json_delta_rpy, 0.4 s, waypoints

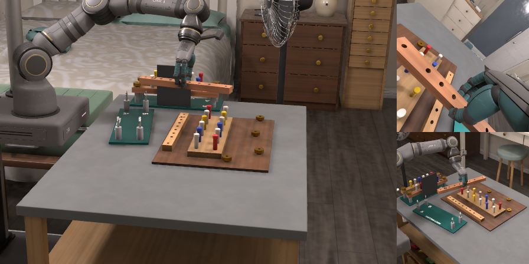R 541 -73 154, 0 0 -100, -26 -96 0, 22, tips 13 21 104, 18 55 105, 3 56 105. Base. Camera 834 -1861 662, -13 93 -34, 99 15 2

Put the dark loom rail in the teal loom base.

{"arm": {"position": {"x": -72.2, "y": 10.3, "z": 0.7}, "rotation": {"roll": -0.1, "pitch": 0.4, "yaw": -28.7}, "grip": 0.08, "thumb": {"thumb_x": 1.1, "thumb_y": 9.4, "thumb_z": -2.2}, "index": {"index_x": -0.7, "index_y": -5.2, "index_z": -0.9}, "middle": {"middle_x": 0.1, "middle_y": -3.0, "middle_z": -1.0}}, "base": {"forward": 0.0, "left": -0.1, "turn_left": 0.0}}
